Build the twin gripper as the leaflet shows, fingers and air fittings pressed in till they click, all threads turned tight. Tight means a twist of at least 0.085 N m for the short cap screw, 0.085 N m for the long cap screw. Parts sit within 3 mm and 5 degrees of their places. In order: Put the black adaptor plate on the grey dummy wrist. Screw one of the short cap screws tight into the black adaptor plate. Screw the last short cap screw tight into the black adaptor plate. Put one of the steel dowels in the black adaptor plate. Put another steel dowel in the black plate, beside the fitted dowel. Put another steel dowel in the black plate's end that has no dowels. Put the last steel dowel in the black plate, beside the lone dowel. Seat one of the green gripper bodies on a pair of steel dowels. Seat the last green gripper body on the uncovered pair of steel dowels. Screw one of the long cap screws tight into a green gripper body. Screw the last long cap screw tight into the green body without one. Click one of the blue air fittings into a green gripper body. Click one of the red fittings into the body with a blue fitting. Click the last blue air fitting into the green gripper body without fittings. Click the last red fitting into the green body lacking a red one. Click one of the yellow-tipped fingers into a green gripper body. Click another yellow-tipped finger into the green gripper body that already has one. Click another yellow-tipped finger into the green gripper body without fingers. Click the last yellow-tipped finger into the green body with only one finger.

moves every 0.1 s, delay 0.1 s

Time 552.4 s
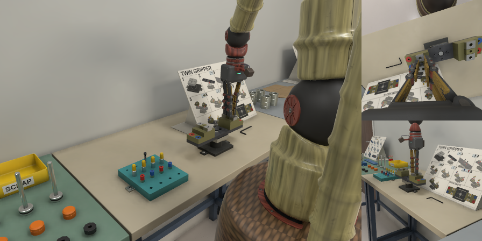C522 R551590501500600500427500431015e560451422

R501498501500441500500
R501498502500440500500
R501498502501440499500
R500498502501441499500
R499498501500441500500
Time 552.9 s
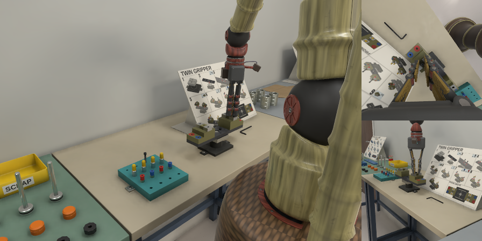C522 R552590502500600500527500404015e560452423

R499498501500444500484
R499499500500460500500
R499498499500479500500
R500498499500492500500
hold
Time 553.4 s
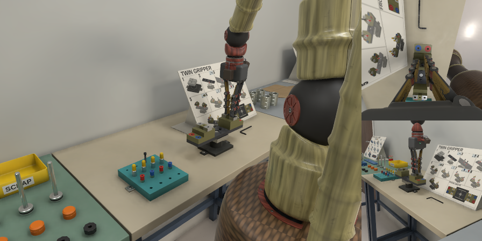C522 R551590503500600500578500437014e559452424

hold
hold
hold
hold
R500498499501518500500
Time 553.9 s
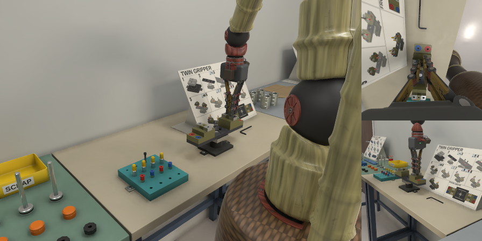C522 R551590503500600499576500435007e559452424

R501498498501537500500
R501498497501549500500
R500498497501554501500
R500498497501556501500
R499498497500556501500
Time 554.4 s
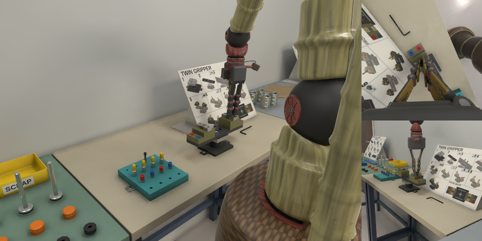C522 R552590502500600500505500400007e560452423

R499498497500557501500
R498498497500557501500
R498498498501556501500
R497498498501556501500
R497498499501557501500
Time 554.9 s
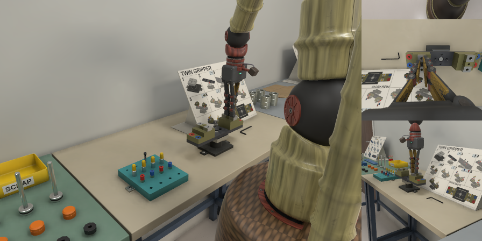C522 R551590500501600500417500444007e559451422

R497498499501557501500
R497498500501556501500
R497498500501556501500
R497498501501556501500
R497498502501556501500
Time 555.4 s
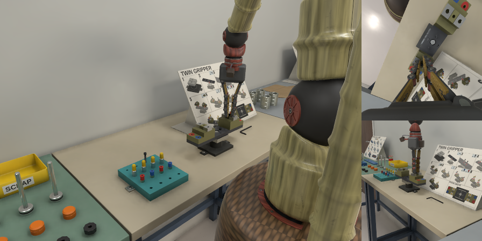C522 R549590500501600499413501550007e559451422

R498498502501556501500
R498498502501557501500
R499498502501557501500
R499498503501556500500
R500498502501556500500
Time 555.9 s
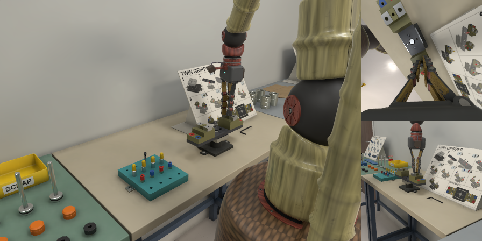C522 R548590501500600499488501599007e558452423

R501498502502553500500
R501498501501541500500
R501498501501527500500
R500498500501514500500
hold
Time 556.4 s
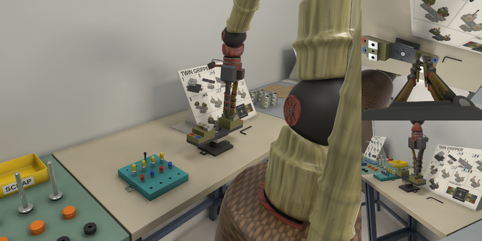C522 R549590502500600500549500587007e558452424

hold
R500498499500501500510
hold
hold
hold
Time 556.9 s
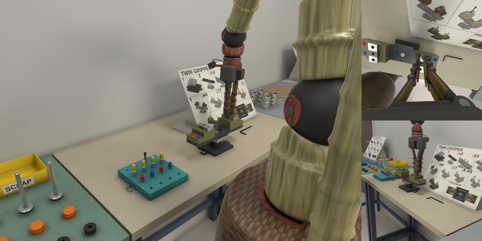C522 R549590503500600500551500586015e558452424

hold
hold
hold
hold
R500490498
R499482497500499500500
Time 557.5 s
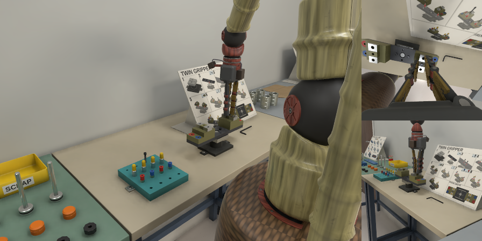C522 R549589502500600500551500586018e558452423

R493474494500497500500
R486474488500492500500
R477483482500481500500
R469495477500469500500
R464504473500460500500
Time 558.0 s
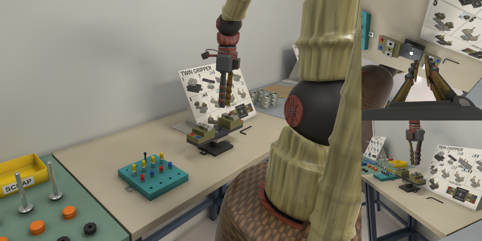C522 R539580496500600501526499597018e555446415

R462507472500454500500
R461508470499452500500
R460508469499452500500
R459509469500456500500
R458509468500461501500
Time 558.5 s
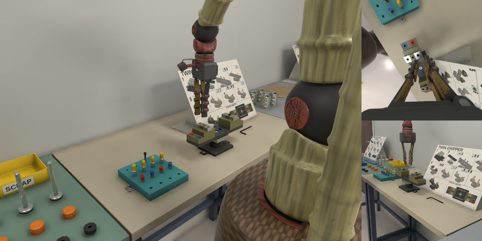C522 R518585481501600501445500583018e547445409

R457508467499464501500
R457509467499463500500
R458509468500459500500
R459509469500454501500
R460508470499452501500
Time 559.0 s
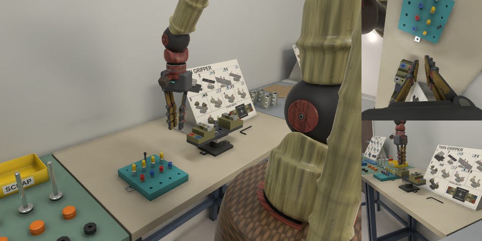C522 R496590464501600501403501524018e537446404

R461508471499452501500
R462510473499456501500
R466513475499463501500
R475519481500476501500
R484525487500488501500
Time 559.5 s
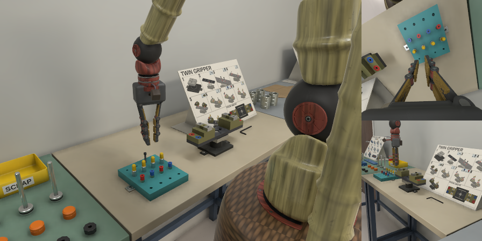C522 R476599451501600501412501453018e527450402

R493525494
R498520499
R501510500
R502503500
hold
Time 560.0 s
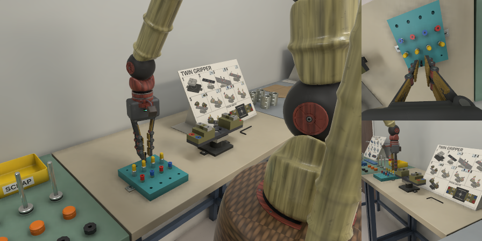C522 R475607450500600500412500452018e522455405

hold
hold
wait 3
R502499500
hold
hold
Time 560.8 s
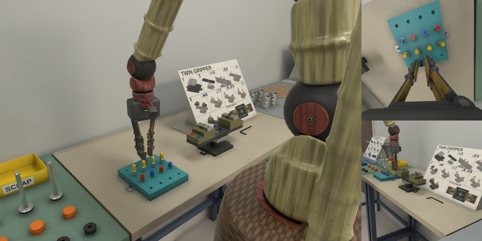C522 R475607450500600500412500452018e522455405

R501498500
hold
R501498500500500500482
R501497500
hold
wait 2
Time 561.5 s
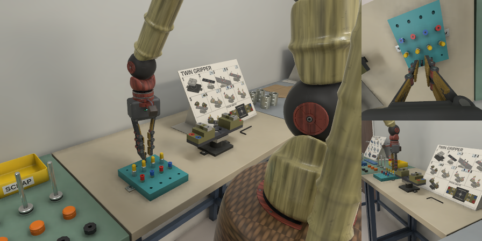C522 R475606450500600500412500452013e522455405

hold
hold
hold
hold
R501491499
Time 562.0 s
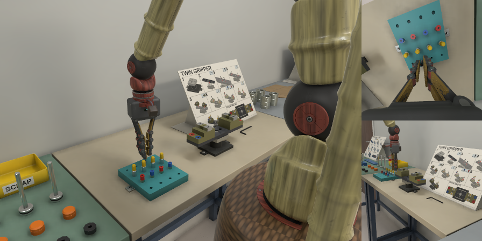C522 R475606450500600500412500452008e522455405

R501481500
R502466501
R505456502500499500500
R511454506500492500500
R519461510499483499500
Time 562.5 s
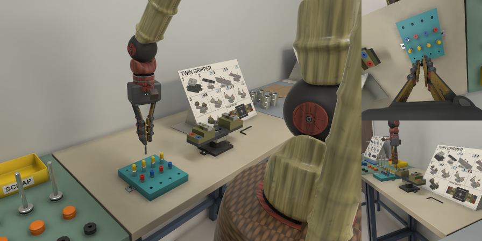C522 R477590451500600501415500448008e531446398

R522472513499470499500
R523481514500458499500
R523488514500453499500
R525490514500452499500
R527491514501452499500
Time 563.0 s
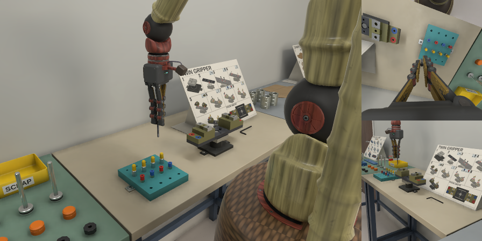C522 R489580458500600499471499404008e539442397

R530490516501452500500
R534489519501453499500
R537489521501454499500
R534490519500453499500
R530490516500452499500
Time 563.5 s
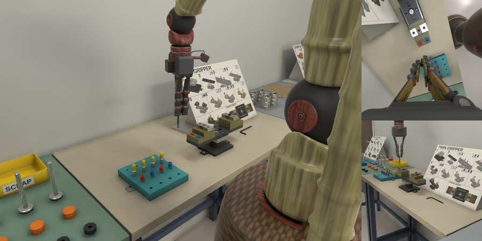C522 R508575469499600499561500421008e547440397

R527491515501452499500
R525491514501453499500
R524492513501456499500
R523493512501461499500
R520497510500471499500
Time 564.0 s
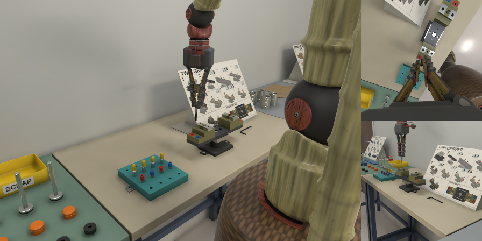C522 R520572476500600500599500487008e551439398

R515502507500480500500
R509509504500490500500
R504513501
R501509499
R500503498501500500500
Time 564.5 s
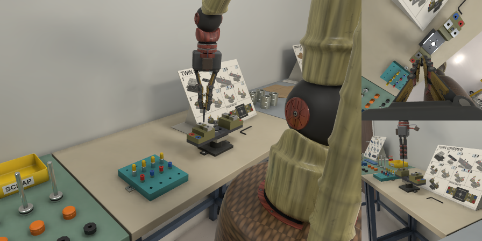C522 R523576478500600499600500500008e552441402

hold
hold
hold
hold
hold
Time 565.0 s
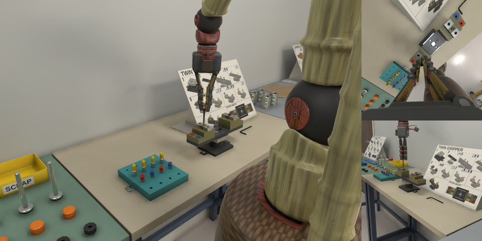C522 R523577478500600500600500500008e552441402

hold
R500498498
R500498497
hold
hold
R500498499
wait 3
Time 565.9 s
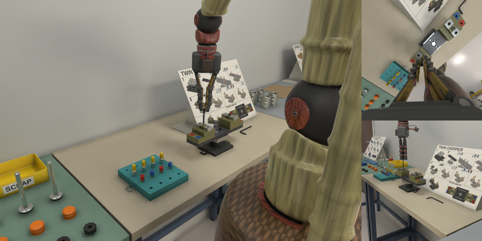C522 R523576478500600500600500500008e552441402

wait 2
R501499498
R501501498
R501503498
R501504499
R500504499
R500504499
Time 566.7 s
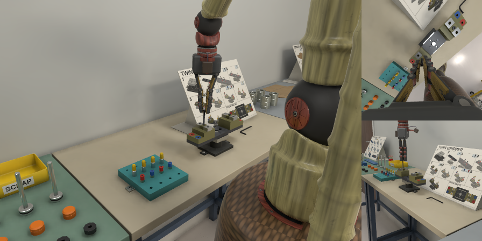C522 R523579478500600500600500500008e551442403

R500503498
R501503498
R501503498
R500504499
R500504499
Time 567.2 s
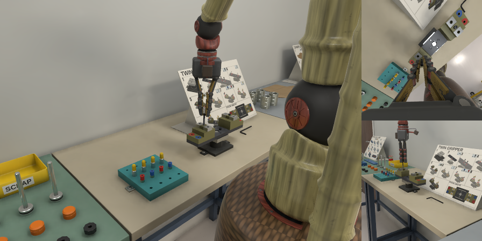C522 R523582478500600500600500500008e551443404

R500504499
R500503499
R500503499
R500504498
R501504498
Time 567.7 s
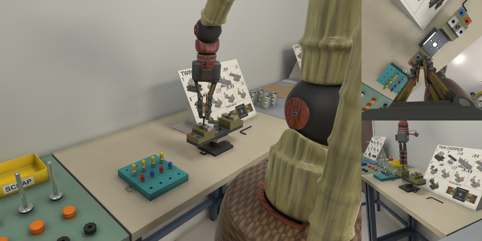C522 R523585478500600500600500500008e550444406

R501504498
R500504499
R500504499
R500503499
R501503498
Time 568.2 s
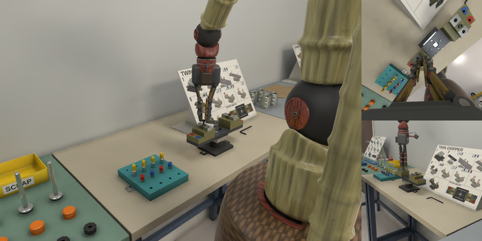C522 R523587478500600500600500500008e550445407

R501504498
R500504498
R500504499
hold
R500498498
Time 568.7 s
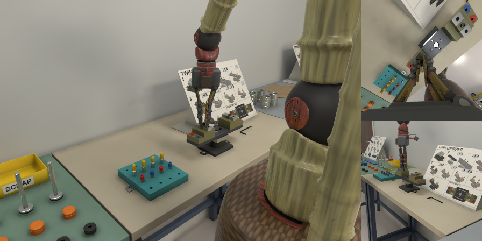C522 R524589478500600500600500500008e549446409

hold
hold
hold
hold
hold
R501498498500519500500
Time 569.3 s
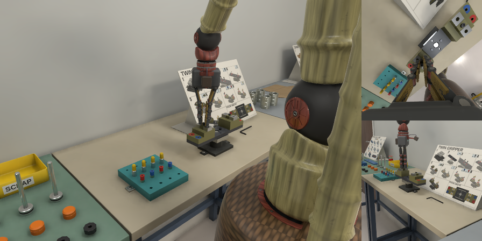C522 R524589478500600500600500500008e549446408

R502498498500539500500
R503498498500552500500
R503498497500557500500
R503498496500559500500
R502498496500559501500
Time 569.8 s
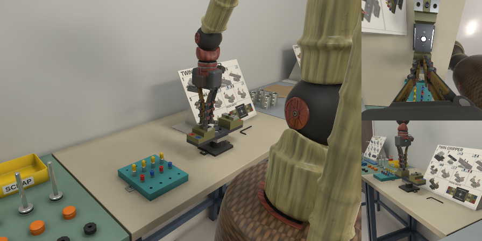C522 R525589477500600500553500415008e550445408

R502498496500559501500
R501498496500559500500
R501498495500560500500
R500498495500560501500
R499498496500559501500
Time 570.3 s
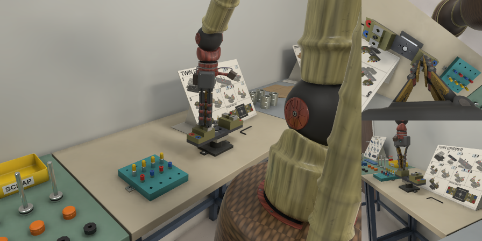C522 R525590476500600500458500409008e550445407

R499498496500559501500
R498498496500559501500
R498498497500560501500
R498498498500560501500
R498498498500559501500
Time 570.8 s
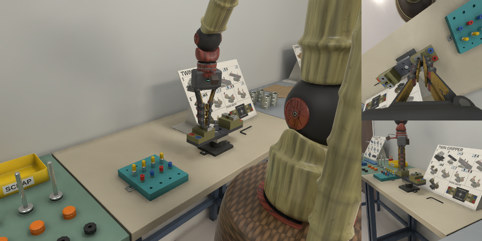C522 R524590475501600500400501495008e549445406

R498498499500559501500
R498498499500560501500
R498498500500560501500
R499498500500559501500
R499498501500559501500
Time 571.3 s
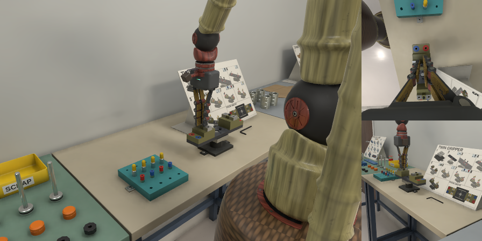C522 R522590475500600500449500586008e549445407

R500499501500560500500
R500499501500560500500
R501499501501559500500
R502499501501559500500
R502499501500556500510
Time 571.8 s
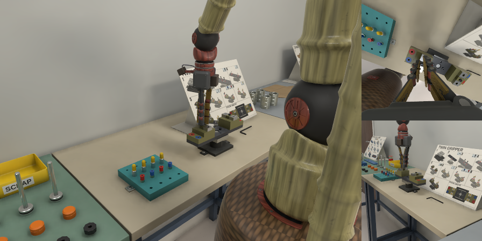C522 R522590477500600500553500585008e549446408

R502498500500540500507
R501498499500521500500
R501498498500508500500
hold
hold
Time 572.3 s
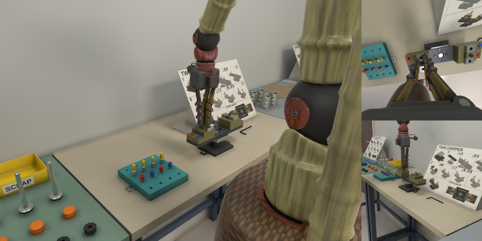C522 R523590477500600500582500558015e549446409

R500498499501500500500
hold
hold
R499498498500480500500
R498498497500460500500
